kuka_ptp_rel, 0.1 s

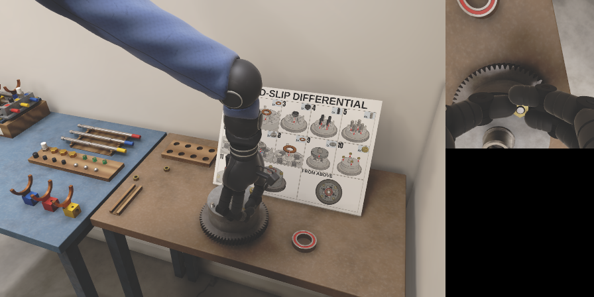R joints 120 13 115 110 51 17 23, 500 -752 878, 0 0 -100, -58 81 0, 0, tips 0 -15 159, 15 -2 155, -15 17 161. Torso joints 617. Base. Camera -131 -587 1524, 81 -15 -57, -22 -97 -6

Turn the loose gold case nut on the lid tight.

PTP_REL {A1 0.60, A2 0.18, A3 0.49, A4 0.15, A5 -0.87, A6 0.26, A7 3.27}
GRIP(0.2)
